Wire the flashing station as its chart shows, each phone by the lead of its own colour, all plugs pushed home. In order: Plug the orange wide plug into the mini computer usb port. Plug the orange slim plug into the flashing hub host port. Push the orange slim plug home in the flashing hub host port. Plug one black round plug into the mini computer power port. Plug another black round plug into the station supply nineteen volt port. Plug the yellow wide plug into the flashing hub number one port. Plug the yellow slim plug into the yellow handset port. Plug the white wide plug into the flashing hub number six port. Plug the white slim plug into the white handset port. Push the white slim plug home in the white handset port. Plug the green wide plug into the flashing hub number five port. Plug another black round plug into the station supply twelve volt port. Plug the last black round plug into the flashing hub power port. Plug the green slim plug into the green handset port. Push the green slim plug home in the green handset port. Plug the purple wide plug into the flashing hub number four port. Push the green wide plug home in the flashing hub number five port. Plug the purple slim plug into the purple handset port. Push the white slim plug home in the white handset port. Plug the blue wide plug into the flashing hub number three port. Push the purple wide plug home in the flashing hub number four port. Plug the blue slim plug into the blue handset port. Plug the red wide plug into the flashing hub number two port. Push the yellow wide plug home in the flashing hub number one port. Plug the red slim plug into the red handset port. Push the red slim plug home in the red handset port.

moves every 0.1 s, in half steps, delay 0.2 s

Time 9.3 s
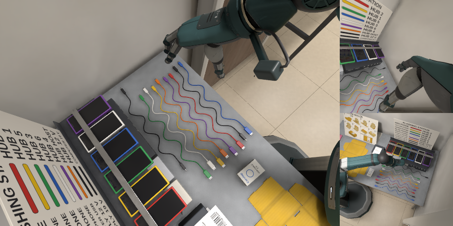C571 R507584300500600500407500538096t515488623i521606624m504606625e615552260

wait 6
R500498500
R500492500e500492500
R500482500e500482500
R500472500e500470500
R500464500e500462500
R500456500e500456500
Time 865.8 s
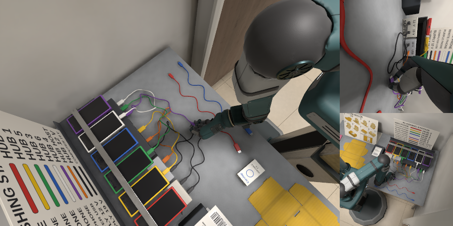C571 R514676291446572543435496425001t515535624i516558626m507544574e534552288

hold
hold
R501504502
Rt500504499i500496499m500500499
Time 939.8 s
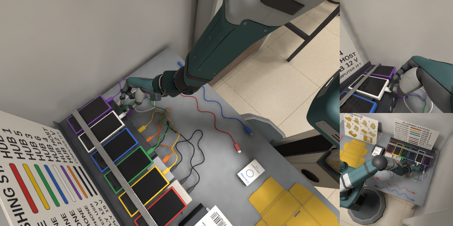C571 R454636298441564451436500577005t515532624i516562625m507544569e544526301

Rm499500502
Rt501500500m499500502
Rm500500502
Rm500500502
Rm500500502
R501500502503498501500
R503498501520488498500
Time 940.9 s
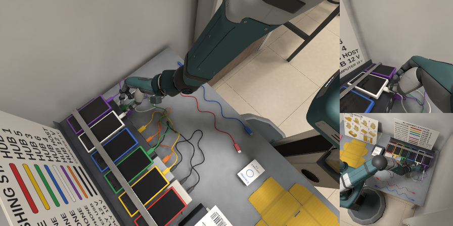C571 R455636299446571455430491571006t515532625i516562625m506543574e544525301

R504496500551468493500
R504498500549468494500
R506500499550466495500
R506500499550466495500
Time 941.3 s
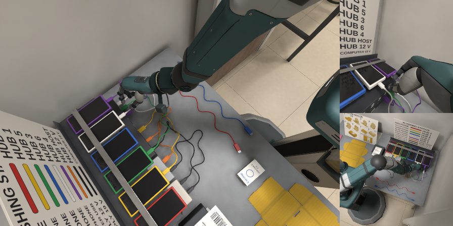C571 R456636300458587473415473546006t515532625i516562625m506543574e545522300

R506500499549466494500
R506500499549466494500
R506500499550466495500
R506502499550464495500
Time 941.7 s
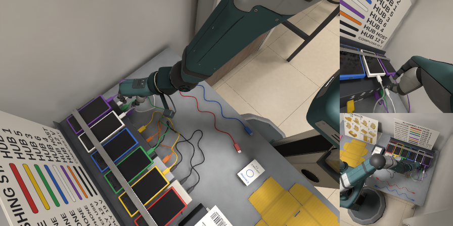C571 R457637301465594497407466514006t515532625i516562625m506543574e546521299

R508504498550464495500
R509504500548466496500
R509504500548466496500
R509504500548466496500
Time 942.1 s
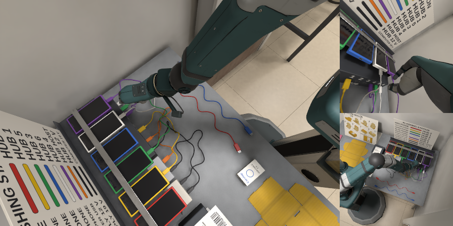C571 R459637301466592518406469483006t515532625i516562625m506543574e547520298

R509504500548464496500
R510504501548464496500
R510504501545466496500
R505504502529478498500
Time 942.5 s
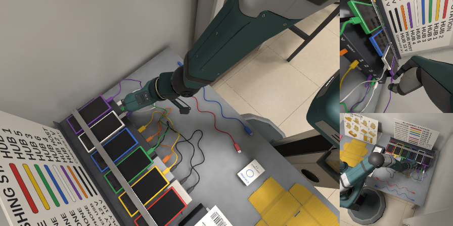C571 R460638302461583540414483452006t515532625i516562625m506543574e547520297

R503502501511492499500
hold
hold
B496500500
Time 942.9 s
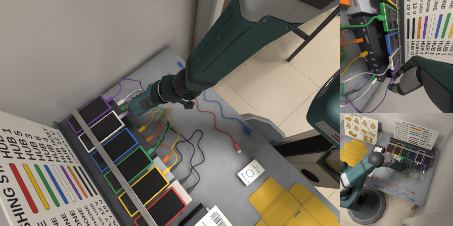C571 R461638303454572552425500434006t515532625i516562625m506543574e547520296

B486500500
B470500500
B456500500
B445500500
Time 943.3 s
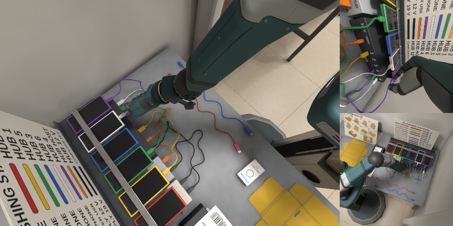C571 R462638303454572552425500434006t515532625i516562625m506543574e548520295

B440500500
B440500500
B446500499
B457500499
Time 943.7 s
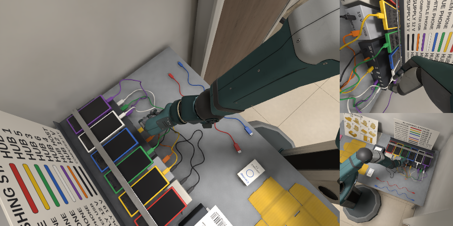C571 R476638286454572552425500434006t515532625i516562625m506543574e561520279

B471500500
hold
hold
hold
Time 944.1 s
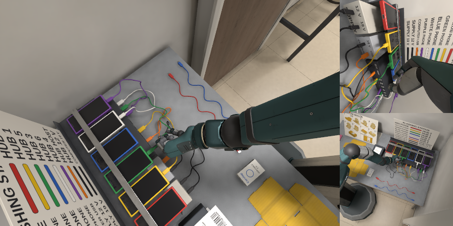C571 R488638272454572552425500434006t515532625i516562625m506543574e573520265

hold
hold
R449498507t500495500i499505500
R397500520500502500500
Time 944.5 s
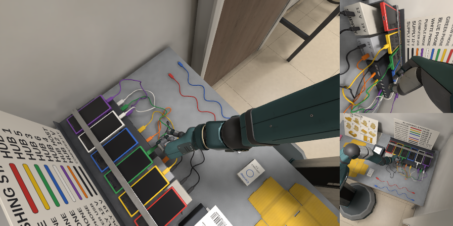C571 R488638272454572552425500434006t515532625i516562625m506543574e574520265

R381500536500506500500
R405498548500508500500
R484496559500510500500
R561496565501512502500
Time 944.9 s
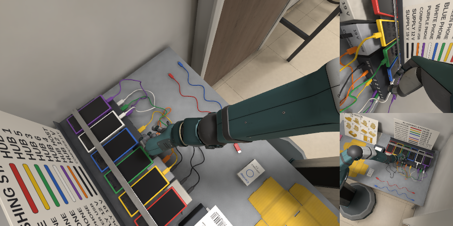C571 R475638275455572553424500435012t515528625i515566625m506543574e570527266

R608496564501512502500
R619498558501512502500
R622500556500512500500
R622502556500514500500
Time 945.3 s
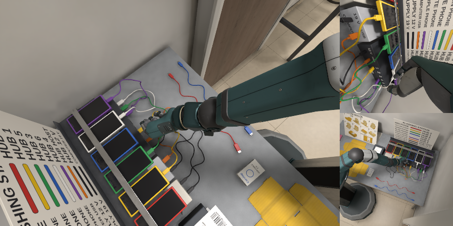C571 R479638288459572556419500441013t515527625i515567625m506543574e572524272

R625502557500514500500
R625500557501516497500
R623500558501516497500
R623500558500518500500
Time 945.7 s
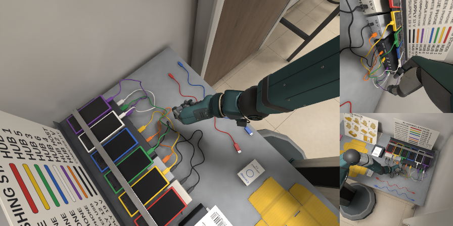C571 R504638298464572559414499449013t515527625i515567625m506543574e578515278

R623502558500520500500
R623504553500520500500
R623516537502518499500
R619530512502512499500
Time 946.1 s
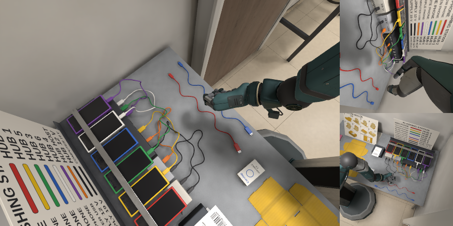C571 R529638308472572563408499460013t515527625i515567625m506543574e583510285

R599554473502502499500
R576572440502492499500
R560582419500484500500
R555582413500480500500
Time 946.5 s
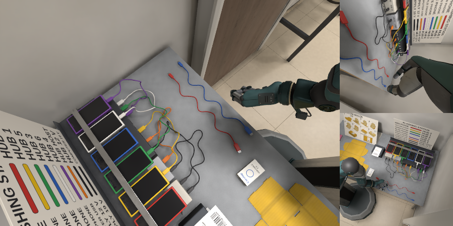C571 R552643310477572566406499467013t515527625i515567625m506543574e582515291

R554582411500478500500
R550578416500478500500
R531550444499484498500
R514520476
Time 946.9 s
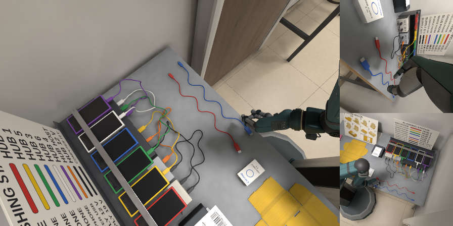C571 R563660293469572562411500455013t515527625i515567625m506543574e569539286

hold
hold
hold
hold
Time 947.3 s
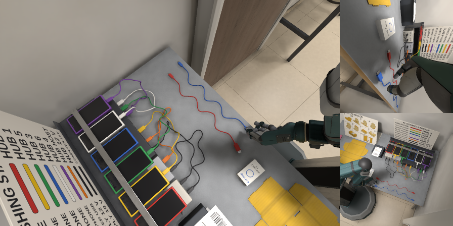C571 R568667286465572560414500449013t515527625i515567625m506543574e565549281

hold
hold
R500516496
R499534494500498500500
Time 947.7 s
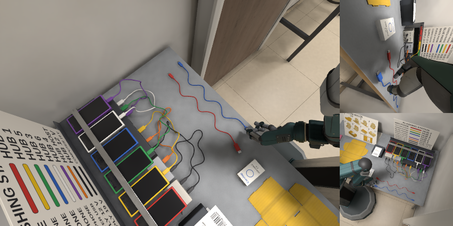C571 R567667286465572560414500449013t515527625i515567625m506543574e565549281

R502538495
R503532496
R501524497
R499520498
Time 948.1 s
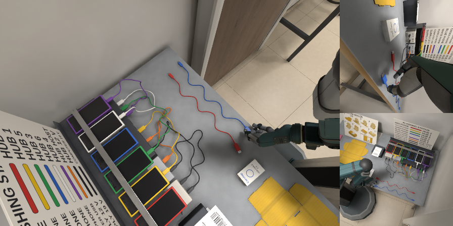C571 R567671285464572560414500448013t515527625i515567625m506543574e565555280

R499518498500500500500
R500516500
R500510500
hold
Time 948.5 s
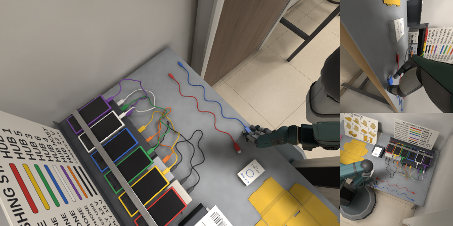C571 R567676284464572559414500448013t515527625i515567625m506543574e564560280

R500504500500500500500
Rt501506500i500495500
hold
Ri501495500
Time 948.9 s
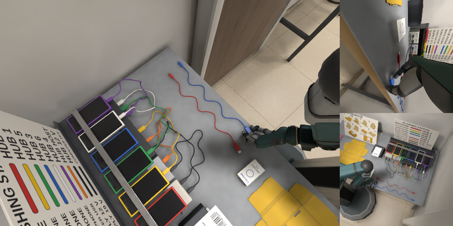C571 R567677284464572559414500448013t514527624i515567625m506543574e564561280

Rt501506500i501493500
Rt501506500i501493500
Ri501492500
Rt501506500i502490499
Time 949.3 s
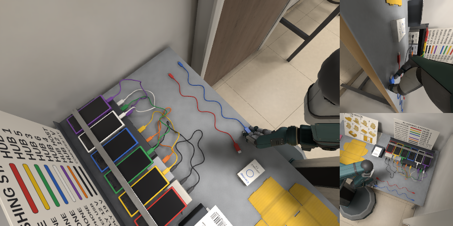C571 R567677284463572559415500448007t514532625i515565626m506543574e564561280

Rt501502499i501493498
Rt501506498i502489497m500500499
Rt501507497i502488496m500500497
Rt501508498
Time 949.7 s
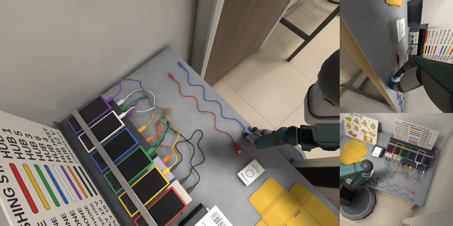C571 R567677284463572559415499448003t514535625i515563627m506543574e564561279

Rm500500497
Rt501506498i502488497m500500497
hold
Rm500500497
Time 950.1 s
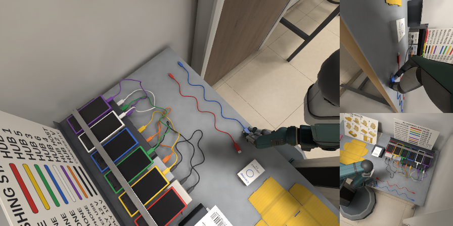C571 R567677284463572559415499448002t515536624i515563627m506543571e564561279

R502504504498502496500
R497502504483512489500m500500497
R495500503468524483500
R491500505460532481500
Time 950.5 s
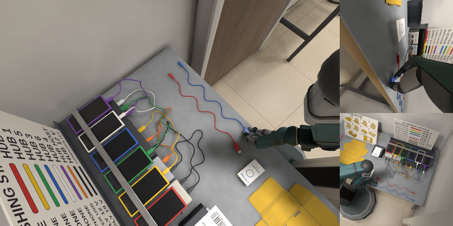C571 R567677284463572559414499448002t515536624i515563627m506544568e564561279

R491500505460536481500
R490500503460538485500
R489502504461540487500
R489502504463542491500
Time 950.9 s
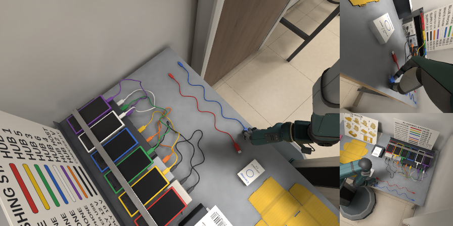C571 R566677284483588545406498467003t514534624i515560626m506544566e566548281

R489502506463544495500t502510498i501494498m500501499
R489502506465546499500
R489504506466546500500
R490504508468546504500t505512498
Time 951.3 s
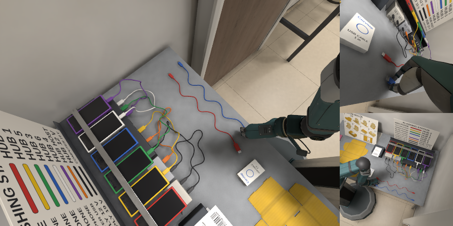C571 R565676284497597526400499492004t513532625i516558626m506543566e568540283

R490504508468548508500
R490504508470548512500t508512497
R493506508470548512500
R496506509470546516500
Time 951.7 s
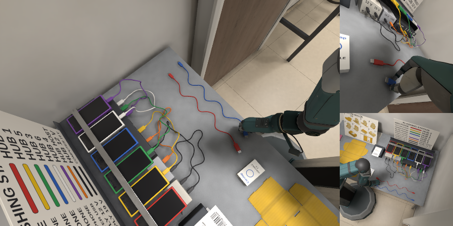C571 R563676284500600503403500524004t510532625i516558625m506544565e569539286

R498506508472546520500
R498506508471546523500
R499508510472544524500
R500510509472542529500
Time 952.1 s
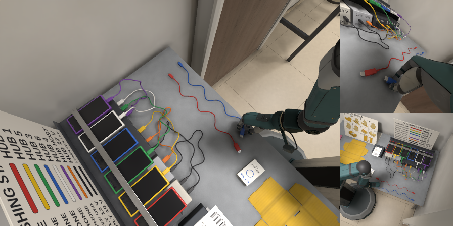C571 R562676285486597482418499557003t513534625i516560626m506544565e569542289

R502510508473540531500t501509498i501491498
R504512507474538535500
R504514507476534539500
R504516507477532542500
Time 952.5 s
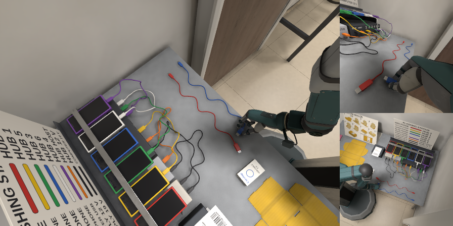C571 R561676285465589472436499577003t516534625i516560626m506544565e568551292

R504518507477528545500
R504518507478524547500
R505518504479520546500
R503518505486512533500
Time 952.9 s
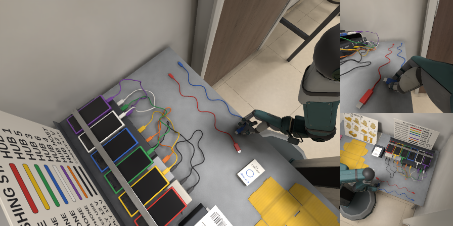C571 R561677286433568469458499591003t516534625i516560626m506544565e569567293

R502516504494506515500
R499514503497502504500
hold
hold
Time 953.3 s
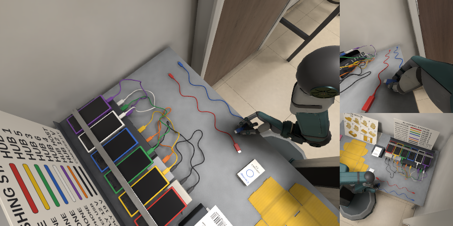C571 R561678287417547471467499594003t517533625i516559626m506544565e571582293

Rt499512497i501490497
Rt499518494i502485494
Rt500522492i503480492
Rt500523492m500500499
Rm500500498
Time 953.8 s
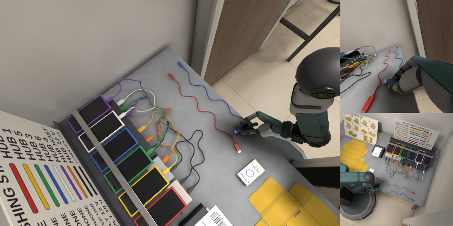C571 R561678287416546471467500594003t518533625i517559626m506544565e571582293

hold
hold
R497502504
R496496502
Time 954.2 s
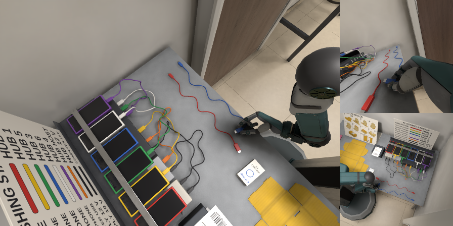C571 R561678287416546471467500594003t519534625i519559626m506545564e571582293

R496488502
R499480503
R501472502t501516495i500485495m500501499
R501470502t501511497i499489497
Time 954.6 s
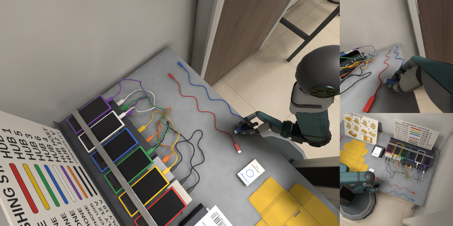C571 R561677287417547471467500594002t516534625i518559626m506544563e571581293

R500480500i499489496
hold
R500498500
hold
